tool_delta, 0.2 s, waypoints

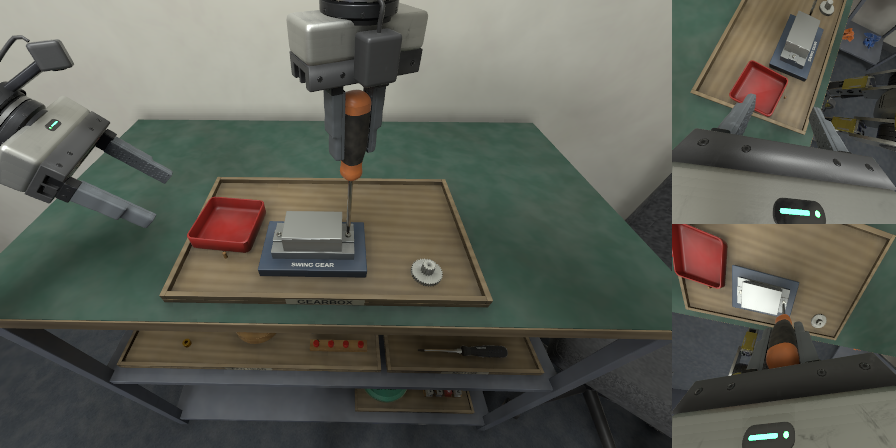R 19 172 290, 0 100 0, 90 0 43, 29. L -233 238 281, 65 75 10, 15 0 -99, 75. Base. Head 3 46. Camera 377, 0 72 69, 100 0 0

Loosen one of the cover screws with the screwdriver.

R500500500500500559490 L500500500500500500500 B500500500
